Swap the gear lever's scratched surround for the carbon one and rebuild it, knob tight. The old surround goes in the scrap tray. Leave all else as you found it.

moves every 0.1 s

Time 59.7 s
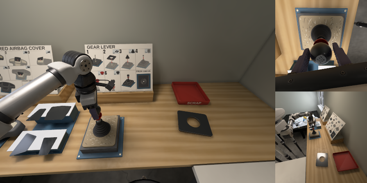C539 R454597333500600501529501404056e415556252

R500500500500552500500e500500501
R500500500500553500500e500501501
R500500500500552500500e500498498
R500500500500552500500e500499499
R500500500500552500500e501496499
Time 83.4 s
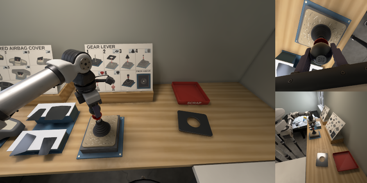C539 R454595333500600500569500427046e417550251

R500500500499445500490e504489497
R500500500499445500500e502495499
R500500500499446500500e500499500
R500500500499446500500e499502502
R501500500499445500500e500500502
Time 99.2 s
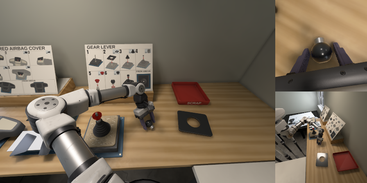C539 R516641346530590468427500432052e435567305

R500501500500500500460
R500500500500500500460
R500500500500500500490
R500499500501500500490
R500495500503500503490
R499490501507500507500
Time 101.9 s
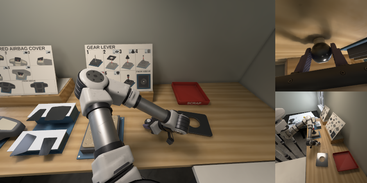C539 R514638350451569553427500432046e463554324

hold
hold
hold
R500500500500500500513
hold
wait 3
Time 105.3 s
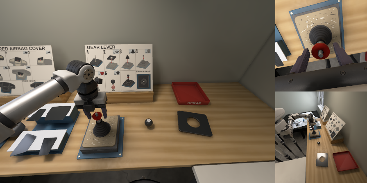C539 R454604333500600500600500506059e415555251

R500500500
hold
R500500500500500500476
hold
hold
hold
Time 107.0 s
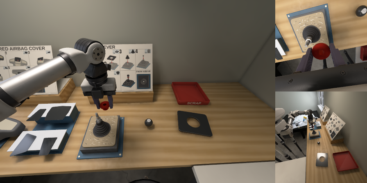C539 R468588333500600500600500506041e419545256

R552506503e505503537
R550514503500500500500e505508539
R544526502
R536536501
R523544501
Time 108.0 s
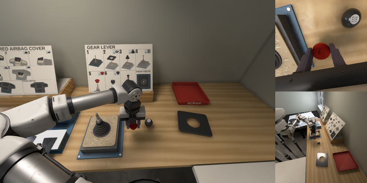C539 R493626335500600500600500506041e422557281

R500541500
R500531500e499517506
R500520500e499513504
R500511500
R500504500
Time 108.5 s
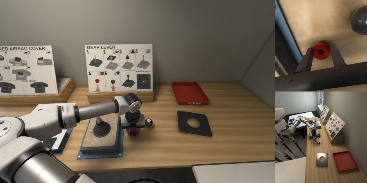C539 R493642335500600500600500506041e421565284

R500501500
hold
hold
R500500500500500500511
hold
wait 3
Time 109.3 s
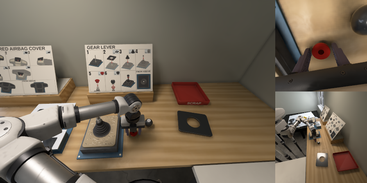C539 R493642335500600500600500506052e421565284

hold
R500493500
R500482500
R500468500
R500456500
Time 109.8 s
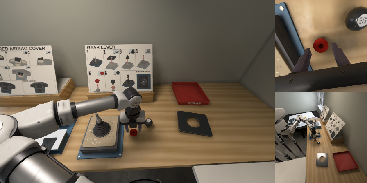C539 R494632335500600500600500506052e421561282

R499448500
R499446500
R497446500
R493446500
R484450500e500487484
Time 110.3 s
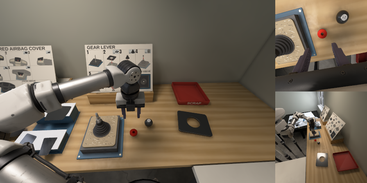C539 R492606335500600500600500506052e423548276

R472456499
R460467498
R452478498
R447489498
R445496498
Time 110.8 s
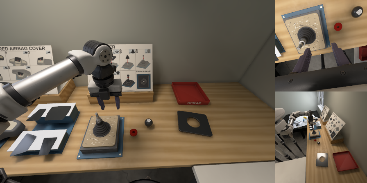C539 R471590333501600500600499506052e419549261

R451507498
R463521498
R477531499
R491534499
R499533499
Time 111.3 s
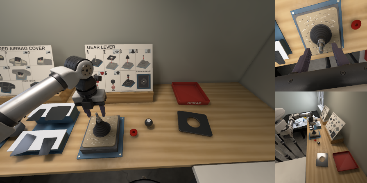C539 R454603332500600500600500506052e415558252

R501529500
R500521500
R500509500
hold
hold
R500500500500500500464
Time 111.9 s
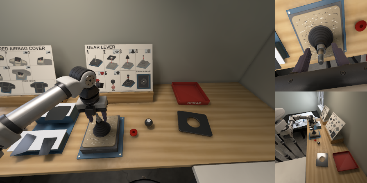C539 R454610332500600500600500506052e414562252

hold
hold
hold
hold
hold
hold
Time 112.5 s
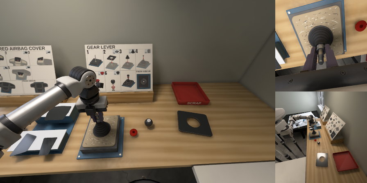C539 R454610332500600500600500506021e414562252

hold
R500494500
R500483500
R500470500
R499460501
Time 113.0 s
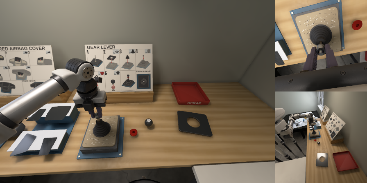C539 R454600332500600500600500506021e415558252

R507460504
R521467510
R534479516
R543492520
R547502522
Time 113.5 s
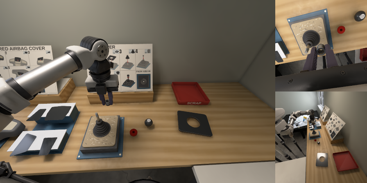C539 R469588340500600500600500506021e419548264

R547510522
R543520520
R537531517
R527540512
R517547507e501521520
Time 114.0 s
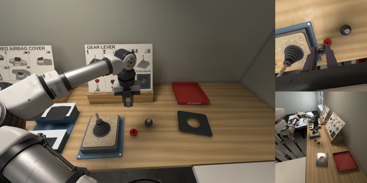C539 R489604349500600500600500506021e426548283

R509551504
R503553501
R500552500
R500551500
R500545499
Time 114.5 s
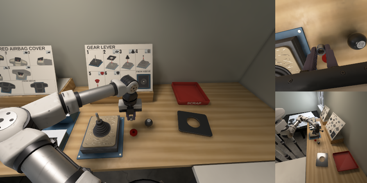C539 R490632350500600500600500506021e424561289

R500537499
R500526500
R500516500
R500507500
R500502500
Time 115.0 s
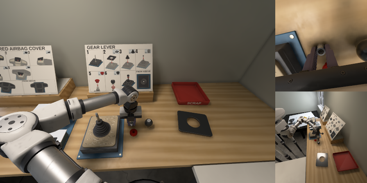C539 R490642349500600500600500506021e424567290

hold
hold
R500500500500500500527
hold
hold
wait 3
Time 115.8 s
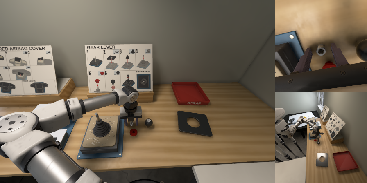C539 R490642350500600500600500506048e424567290

R500493500
R500482500
R499468500
R499455500
R500448500e503477494
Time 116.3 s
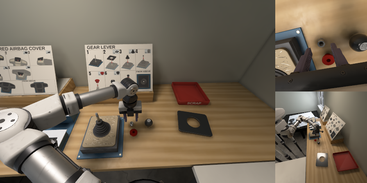C539 R490629349500600500600500506048e424561288

R500446501e504478495
R497446500e503478492
R493446497e503477489
R485449493e499481482
R475456488
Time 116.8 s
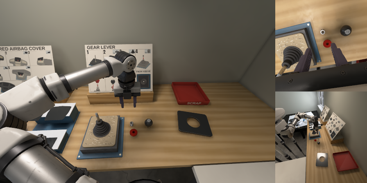C539 R488603348500600500600500506048e425549282

R464467484
R456478480
R452489478
R450496477
R455507480
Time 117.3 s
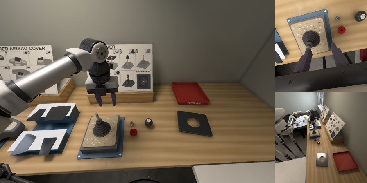C539 R467590338500600500600500506048e418550261

R466520484
R479530490
R492531496
R499531499
R500530500
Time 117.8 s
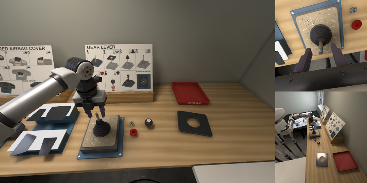C539 R454604332500600500600500506048e414559252

R500528500
R501524501
R501516500
R500507500
hold
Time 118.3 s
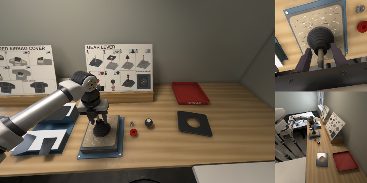C539 R454614332500600500600500506048e413563252

R500500500
hold
R500500500500500500476
hold
hold
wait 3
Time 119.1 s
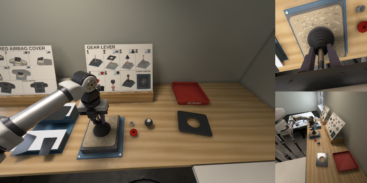C539 R454614332500600500600500506030e413563252

hold
hold
R500494500
R500484500
R500472500
R500462500
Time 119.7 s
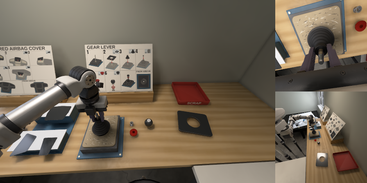C539 R454608332500600500600500506029e414560252

R500456500
R500455500
R499455501
R499455501
R505459506
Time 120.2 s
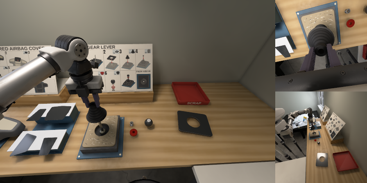C539 R454583333500600500600500506029e418549253

R516467516
R527479526e510490538
R534492533e511495546
R537500537e515494546
R538502537e517498547
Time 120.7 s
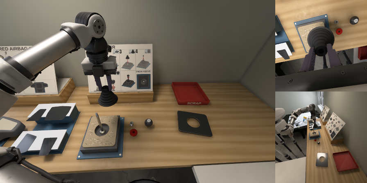C539 R468574347500600499600500506029e424542272

R537506536e518503546
R536513536e519503543
R533522533e518505537
R529531528e515510532
R523539522e509516525
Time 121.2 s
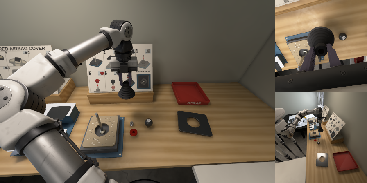C539 R487583365500600499600500506029e434545294

R516546516
R510551509
R505552504
R501551501
R500550500
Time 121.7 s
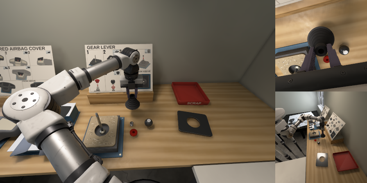C539 R492609370500600500600500506029e433557301

R500545499
R500537499
R500526500
R500515500
R500507500
